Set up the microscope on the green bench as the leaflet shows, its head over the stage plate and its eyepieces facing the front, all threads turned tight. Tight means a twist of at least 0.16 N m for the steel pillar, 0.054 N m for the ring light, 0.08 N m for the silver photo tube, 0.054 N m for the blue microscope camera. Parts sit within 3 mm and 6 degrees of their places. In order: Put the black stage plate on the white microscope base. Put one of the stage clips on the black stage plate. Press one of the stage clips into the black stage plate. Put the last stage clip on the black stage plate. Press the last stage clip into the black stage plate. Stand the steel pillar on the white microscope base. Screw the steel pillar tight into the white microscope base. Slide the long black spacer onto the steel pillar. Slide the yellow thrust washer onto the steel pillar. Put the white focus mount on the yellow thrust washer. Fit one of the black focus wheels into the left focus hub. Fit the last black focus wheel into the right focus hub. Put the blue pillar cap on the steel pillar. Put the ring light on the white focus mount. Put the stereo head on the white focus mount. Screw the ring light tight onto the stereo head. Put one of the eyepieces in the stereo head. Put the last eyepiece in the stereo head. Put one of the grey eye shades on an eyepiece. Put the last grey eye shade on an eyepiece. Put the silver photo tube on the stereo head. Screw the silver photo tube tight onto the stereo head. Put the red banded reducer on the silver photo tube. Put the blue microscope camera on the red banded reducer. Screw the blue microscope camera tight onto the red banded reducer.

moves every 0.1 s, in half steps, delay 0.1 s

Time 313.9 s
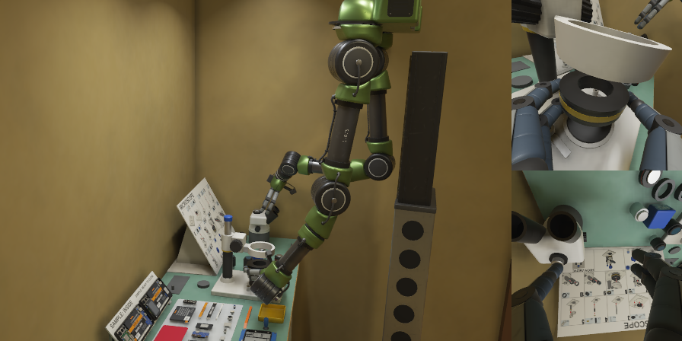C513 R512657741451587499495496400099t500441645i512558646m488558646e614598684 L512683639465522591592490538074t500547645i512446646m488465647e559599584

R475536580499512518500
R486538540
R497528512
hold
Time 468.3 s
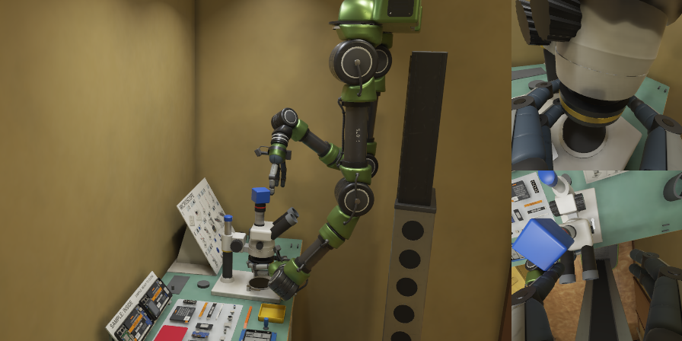C513 R523614653498600500524500597094t500444645i512555647m488555647e601599689 L513678641446516583583490555071t500546645i512448646m488468645e576599584

R495502494500456500500
R482502484502464501500
R469502470502476499500
R461504462504480499500
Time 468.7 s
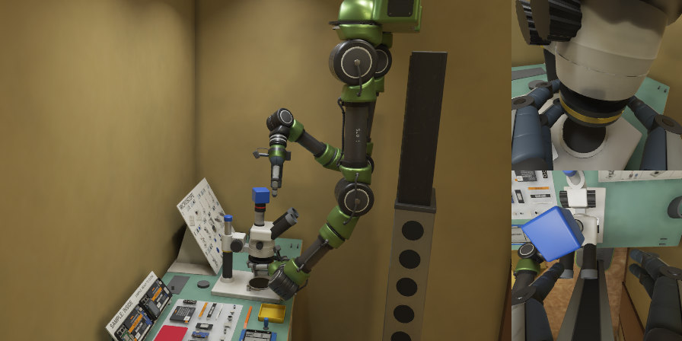C513 R521614652497600500503500600095t500443645i512555647m488555647e595599687 L513678641446516583583490555071t500546645i512448646m488468645e576599584

R458504459504480499500
R459504461504480501500
R463502464502482501500
R469502470502484501500
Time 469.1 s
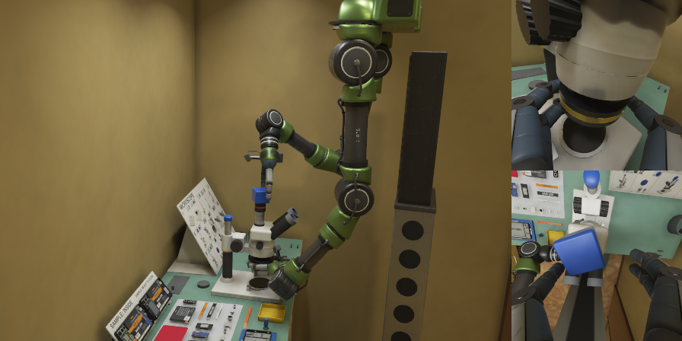C513 R513615644498600503490497599095t500443645i512555647m488555647e586597684 L513678641446516583583490555071t500546645i512448646m488468645e577599584

R481500480
hold
hold
hold
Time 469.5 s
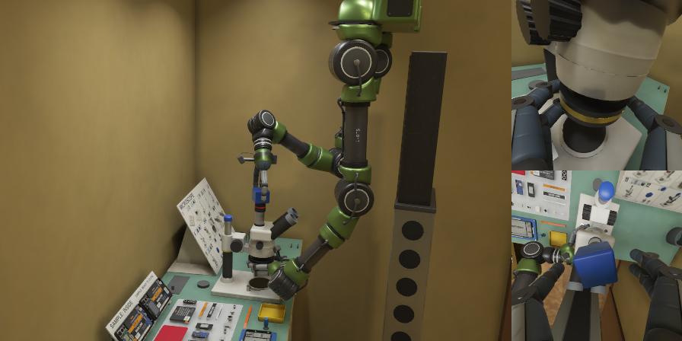C513 R510615642498600503486497599095t500443645i512555647m488555647e582597682 L513678641446516583583490555071t500546645i512448646m488468645e577599584

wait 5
Rt500505500i500496500m500495500
hold
Rt500505500i500496500
Rt500505500i500495500m500495500
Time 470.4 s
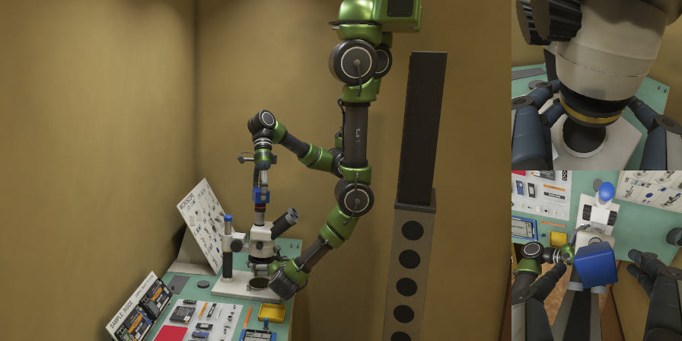C513 R510615642498600503486497599086t500448645i512551647m488551647e582597682 L513678641446516583583490555071t500546645i512448646m488468645e576599584

Rt500505500m500495500
Rt500505500i500495500m500495500
Rt500505500i500495500m500495500
Rt500505500i500495500m500495500
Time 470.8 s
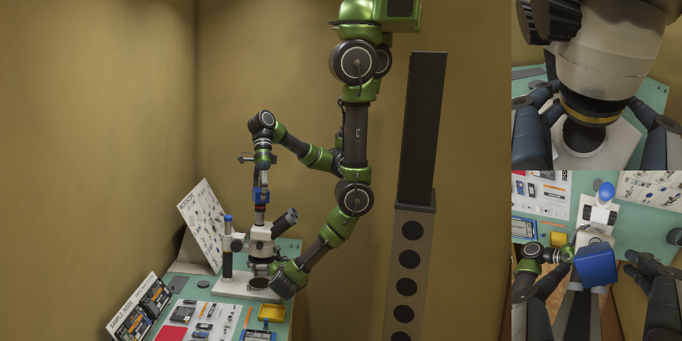C513 R510615642498600503486497599075t500453645i512547647m488546647e582597682 L513678641446516583583490555071t500546645i512448646m488468645e576599584

Rt500505500i500495500m500495500
Rt500505500i500495500m500495500
Rt500505500i500495500m500495500
Rt500505500i500495500m500495500
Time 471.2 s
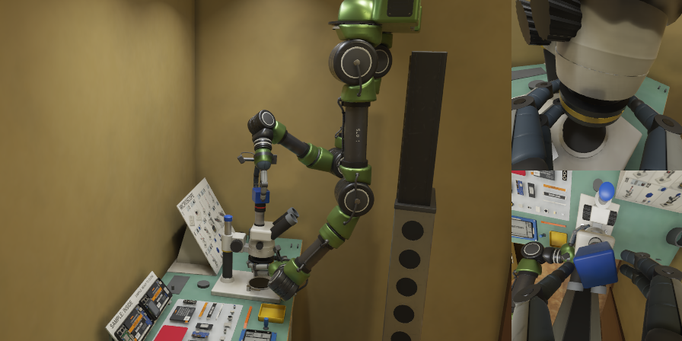C513 R510615642498600503486497599062t500460645i512540647m488539647e582597682 L513678641446516583583490555071t500546645i512448646m488468645e576599584

Rt500505500i500495500m500495500
Rt500505500i500495500m500495500
Rt500505500i500495500m500495500
Rt500505500i500495500m500495500
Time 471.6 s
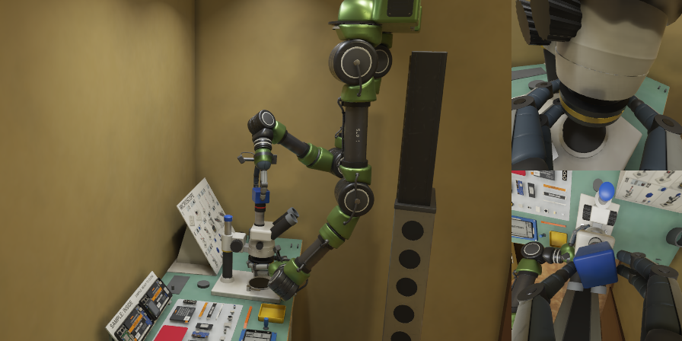C513 R510615642498600503486497599053t500465645i512535647m488535647e582597682 L513678641446516583583490555071t500546645i512448646m488468645e576599584

Rt500505500i500495500m500495500
Rt500501500i500495500m500500499
Rt500499500i500495500
Ri500495500
Rt500509498i500495498m500493499
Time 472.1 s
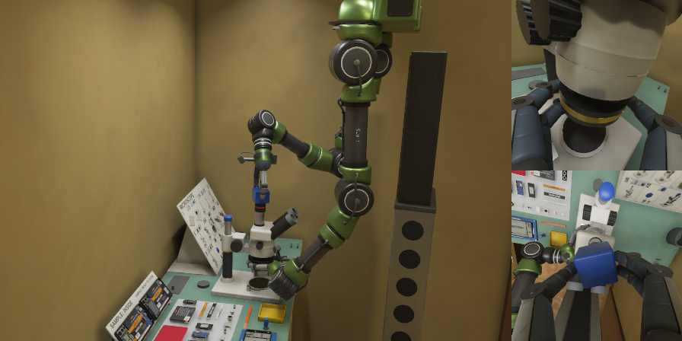C513 R510615642498600503486497599049t500466646i512530647m488534646e582597682 L513678641446516583583490555071t500546645i512448646m488468645e576599584

Rt500518495i500489497m500487498
Rt500524493i500484496m500482497
R504498501i500484496
Ri500483496
Rt500521494
R502498501500514500500m500482496
R502498501498538499500
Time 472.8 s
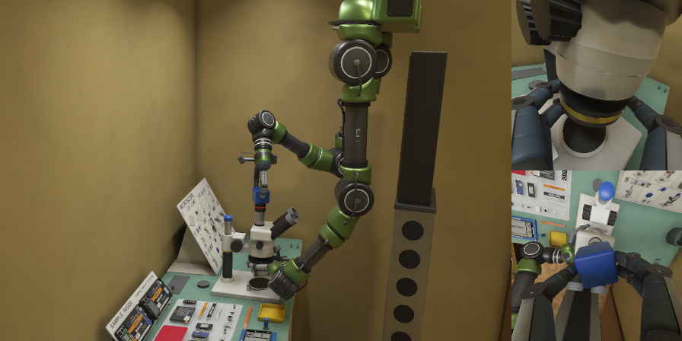C513 R510615642498600503486496599045t500469645i512530646m488532646e582597682 L513678641446516583583490555071t500546645i512448646m488468645e577599584

R502498501498562501500
R504498501498576501500
R504498501498566501500
R502498501498542501500
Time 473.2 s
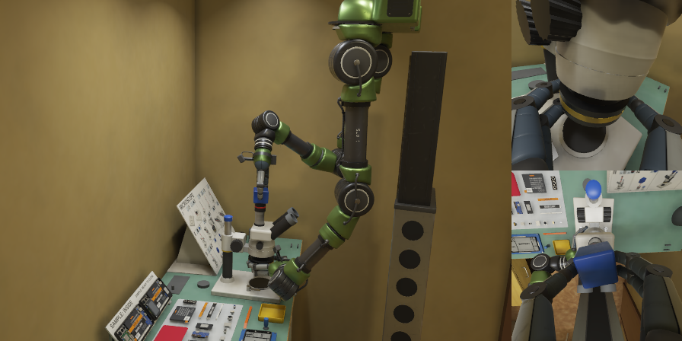C513 R510615642499600503520497598045t500469645i512530646m488532646e587598683 L513678641446516583583490555071t500546645i512448646m488468645e577599584

R502498501
hold
hold
Rt500516496i500487497m500487497
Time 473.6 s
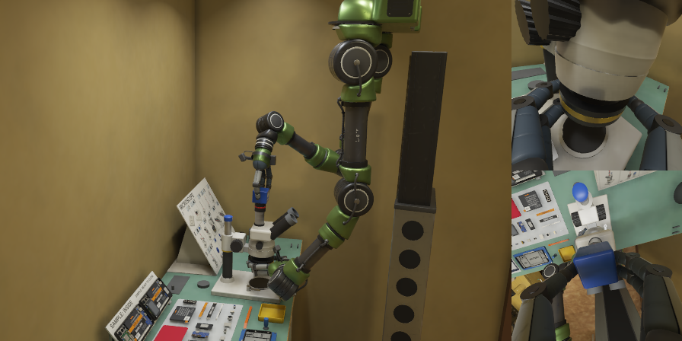C513 R510615642499600503531498595045t500469645i512529646m488532646e588598684 L513678641447516583583490555071t500546645i512448646m488468645e576599584

Rt500505499i500496499m500495499
R504498501500500500500t500499500i500501500m500501500
Rt500498500i500502500m500502500
Rt500497500i500503500m500503500
Rt500497500i500504500m500504500
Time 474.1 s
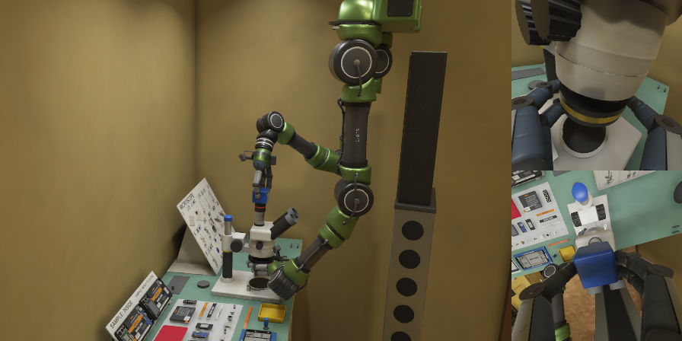C513 R510615642499600503531498595051t500466645i512532647m488535646e588598684 L513678641447516583583490555071t500546645i512448646m488468645e576599584

Rt500487500i500513500m500512500
Rt500486500i500515500m500512500
hold
hold
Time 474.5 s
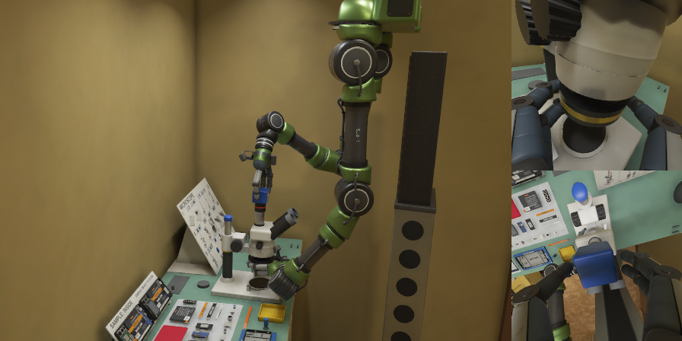C513 R510615642499600503532498595077t500452645i512546647m488547646e588598684 L513678641447516583583490555071t500546645i512448646m488468645e576599584

hold
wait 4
L501498496500498500500
L502498494500496500500
L500498492
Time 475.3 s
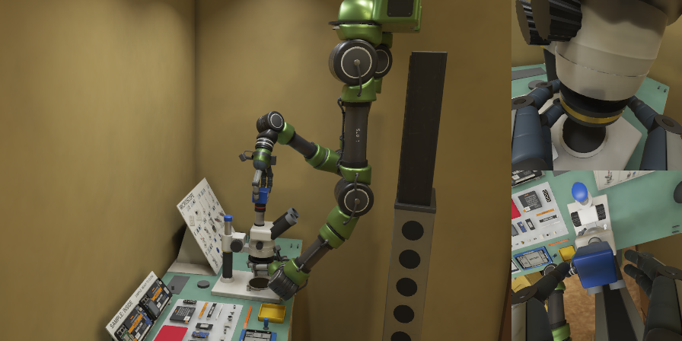C513 R510615642499600503532498595079t500452645i512547647m488547646e588598684 L513678640446516583582489556071t500546645i512448646m488468645e576599584

L500498492499496502500
hold
L502498494
hold
hold
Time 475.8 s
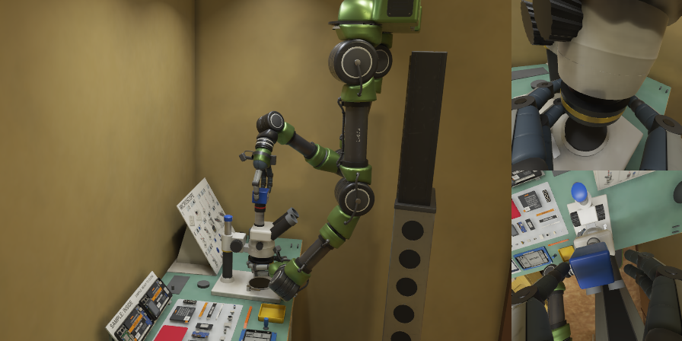C513 R510615642499600503532498595079t500452645i512547647m488547646e588598684 L513678640445516582582490556071t500547645i512449647m488468645e577599585

hold
hold
hold
R503498497
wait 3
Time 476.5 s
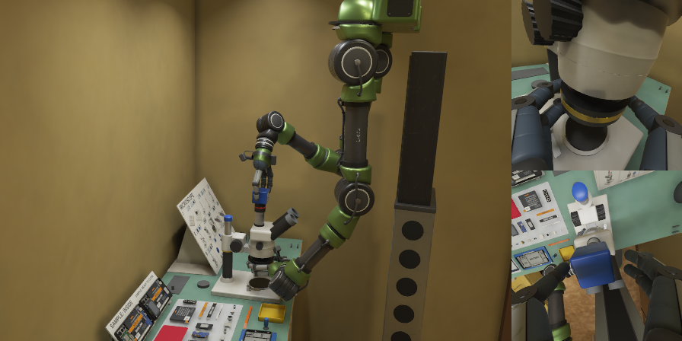C513 R510615642499600503531498595079t500452645i512547647m488547646e588598684 L513678640445516582582490556071t500547645i512449647m488468645e577599585

hold
L501498496
L502498494
hold
L502498494
L502498494
hold
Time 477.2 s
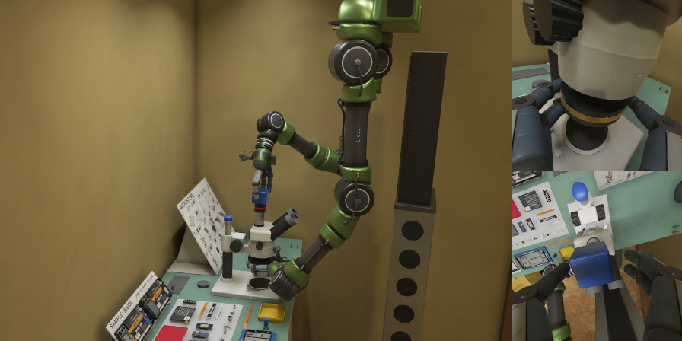C513 R510615642499600503532498595079t500452645i512547647m488547646e588598684 L513678639445516582582490556071t500547645i512449647m488468645e577599585

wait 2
Lt500492500i500510500
Lt500501500i500501500m500501500
Lt500501500i500498500m500498500
L503498497500498500500t500502500i500497500m500497500
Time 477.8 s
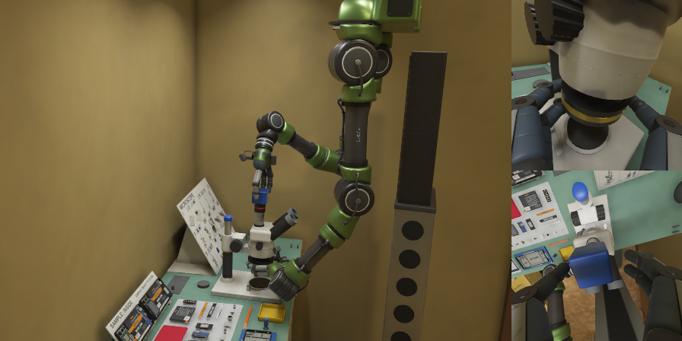C513 R510615642499600503531498595079t500452645i512547647m488547646e588598684 L512678639445516582582490557074t500549645i512448647m488468645e577599585

Lt500503500i500496500m500495500
Lt500507500i500492500m500486500
Lt500516500i500485500m500469500
Lt500513500m500469499
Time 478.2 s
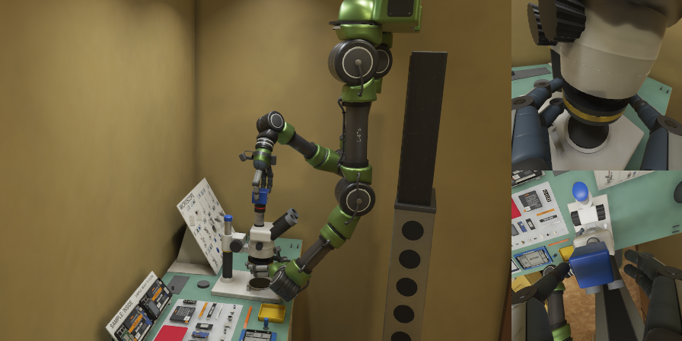C513 R510615642499600503531498595079t500452645i512547647m488547646e588598684 L512678638445516582581490557102t500561645i512436647m488447647e577599585

Lt500507500i500494499m500479499
Li500502500m500494500
R502490501 Li500505500m500501501
R502474501
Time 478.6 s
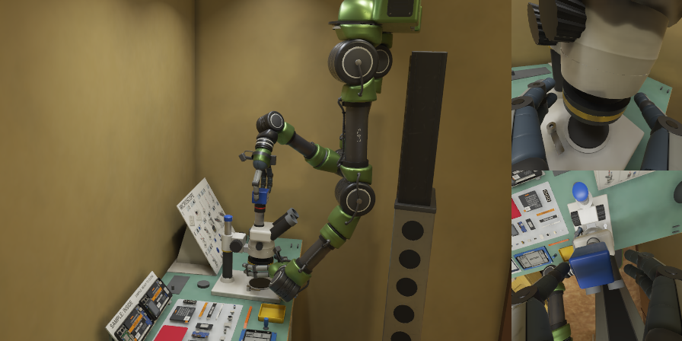C513 R510615642499600503532498595079t500452645i512547647m488547646e588598683 L512678638445516582581490557112t500564645i512436647m488436646e577599585

R502452501
R502432499
R502420499 L508498494500498500500m500501500
R504414499 L516496482500494500500
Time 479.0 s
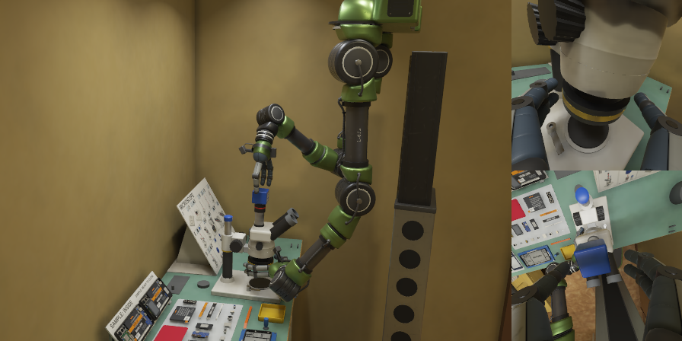C513 R510605642499600503531498595079t500452645i512547647m488547646e583597682 L513678638444516582581490557111t500564645i512437647m488436646e577599585

R504422501 L530492463500492500500
R504436501 L538488447500488500500
R504456501 L545486438500486500500
R504476501 L548486435500484500500
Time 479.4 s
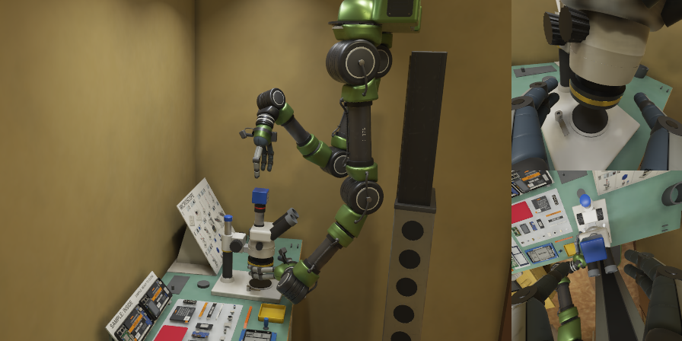C513 R510593642499600503532498595079t500452645i512547647m488547646e577595679 L519676629439516577577490563110t500564645i512437647m488437646e585598589

L544486442500486500500
L537490452500488500500
L526492468500492500500
hold
